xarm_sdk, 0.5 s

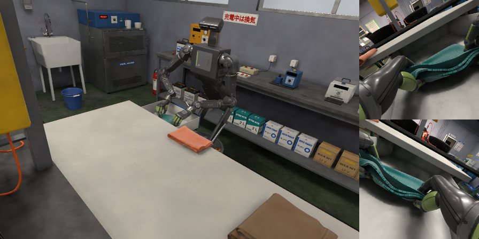R 466 -71 695, 33 25 -91, 94 2 35, 9, tips 15 32 125, 21 56 125, 4 57 125, -12 54 122, -28 55 109. L 474 91 696, 35 -23 -91, -93 -2 -36, 6, tips 16 -36 125, 21 -57 126, 4 -58 126, -13 -54 121, -28 -54 109. Base. Camera 1558 1140 1549, -65 -60 -47, -71 70 8
right.set_servo_cartesian([466.1, -70.5, 694.8, 159.0, -13.4, 96.2])
right.set_gripper_position(83)
right.move_thumb(14.6, 32.4, 125.0)
right.move_index(20.6, 56.3, 125.5)
right.move_middle(3.6, 57.1, 124.9)
right.move_ring(-12.5, 54.0, 121.6)
right.move_little(-27.8, 55.3, 109.4)
left.set_servo_cartesian([473.7, 91.1, 695.9, -158.5, -12.6, -93.9])
left.set_gripper_position(54)
left.move_thumb(16.4, -36.3, 124.6)
left.move_index(21.2, -57.0, 125.9)
left.move_middle(4.0, -57.8, 125.9)
left.move_ring(-12.6, -53.7, 121.2)
left.move_little(-27.8, -54.5, 109.3)
base.move(0.0, 0.0, 0.0)

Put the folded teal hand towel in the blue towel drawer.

right.set_servo_cartesian([465.8, -70.8, 697.9, 159.1, -13.5, 96.2])
right.set_gripper_position(233)
right.move_thumb(15.3, 25.8, 123.8)
right.move_index(21.0, 68.0, 125.0)
right.move_middle(4.8, 68.0, 124.9)
right.move_ring(-12.6, 66.7, 121.6)
right.move_little(-27.8, 68.7, 109.4)
left.set_servo_cartesian([473.3, 91.5, 698.8, -158.5, -12.6, -93.8])
left.set_gripper_position(231)
left.move_thumb(14.4, -25.4, 123.9)
left.move_index(21.1, -67.5, 124.9)
left.move_middle(4.1, -67.4, 124.7)
left.move_ring(-12.6, -66.4, 121.2)
left.move_little(-27.8, -68.2, 109.3)
base.move(0.2, 0.0, 0.0)
